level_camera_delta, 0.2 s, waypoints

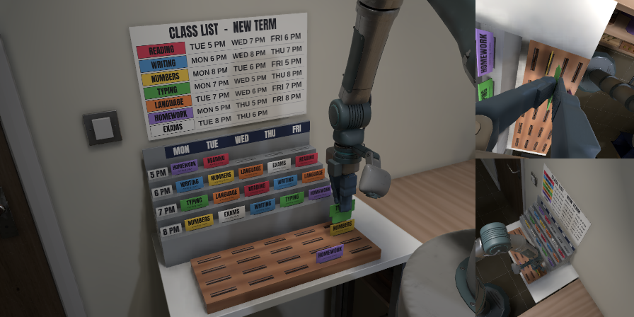R 244 490 808, 0 100 1, 34 1 -94, 1. Camera 591, -3 39 92, 100 7 0

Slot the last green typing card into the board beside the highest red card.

R463464524504500502499
